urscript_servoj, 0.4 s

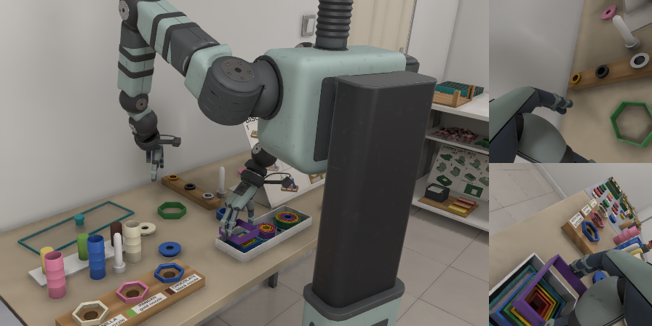R joints 93 0 38 113 1 11 -100, 247 66 64, -2 0 -100, -27 96 1, 70, tips 13 0 105, 20 83 106, 5 82 105, -9 36 47. L joints 121 14 -3 110 -22 16 -46, 500 196 146, -1 -1 -100, -86 51 0, 81, tips 12 9 104, 20 -87 105, 5 -88 105, -8 -34 55. Torso joints 805. Base. Camera -666 639 681, 78 -49 -38, -51 -86 5
servoj([1.6154, 0.0014, 0.6596, 1.9785, 0.0237, 0.1911, -1.7476]) # right
rq_move(35) # right
set_thumb([0.013, 0.000, 0.105]) # right
set_index([0.020, 0.083, 0.106]) # right
set_middle([0.005, 0.082, 0.105]) # right
set_ring([-0.009, 0.036, 0.047]) # right
servoj([2.1119, 0.2416, -0.0526, 1.9120, -0.3822, 0.2720, -0.7994]) # left
rq_move(0) # left
set_thumb([0.012, 0.009, 0.104]) # left
set_index([0.020, -0.087, 0.105]) # left
set_middle([0.005, -0.088, 0.105]) # left
set_ring([-0.008, -0.034, 0.055]) # left
set_torso([0.805])
set_base([0.000, 0.000, 0.0000])

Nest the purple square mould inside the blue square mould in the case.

servoj([1.6157, 0.0054, 0.6542, 1.9841, 0.0211, 0.1969, -1.7543]) # right
rq_move(82) # right
set_thumb([0.013, 0.013, 0.106]) # right
set_index([0.020, 0.078, 0.106]) # right
set_middle([0.005, 0.076, 0.106]) # right
set_ring([-0.009, 0.035, 0.047]) # right
set_thumb([0.013, 0.010, 0.104]) # left
set_index([0.020, -0.088, 0.105]) # left
set_base([0.000, 0.000, -0.0003])
